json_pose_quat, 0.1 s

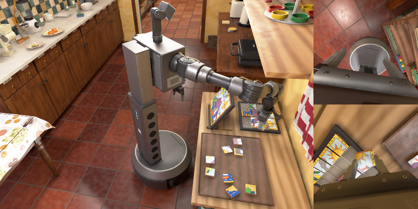R 416 -613 785, 0 1 -100, -97 -25 0, 49. L 295 116 643, 0 0 -100, 0 -100 0, 110. Base. Camera -652 -1136 1826, 39 68 -63, 83 -55 -7
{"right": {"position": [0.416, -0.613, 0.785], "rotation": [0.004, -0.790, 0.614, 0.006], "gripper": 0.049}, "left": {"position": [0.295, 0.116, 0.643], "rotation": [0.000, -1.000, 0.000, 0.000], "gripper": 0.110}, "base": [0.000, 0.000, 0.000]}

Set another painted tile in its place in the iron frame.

{"right": {"position": [0.456, -0.606, 0.779], "rotation": [0.004, -0.878, 0.479, 0.003], "gripper": 0.039}, "left": {"position": [0.294, 0.116, 0.643]}}
